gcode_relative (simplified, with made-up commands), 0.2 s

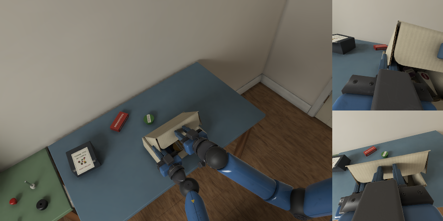R 602 -1 180, 91 4 -41, 4 -100 -2, 29. L 630 112 115, 100 7 -4, 7 -100 -1, 7. Base. Camera 165 273 1000, 55 -27 -79, -53 -84 -8

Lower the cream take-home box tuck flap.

T1 G91 G1 X22.7 Y0.6 Z-5.8 A0.2 B-5.0 C-0.1 S29.7
T2 G91 G1 X0.0 Y0.0 Z0.0 A0.0 B0.0 C0.0 S0.4
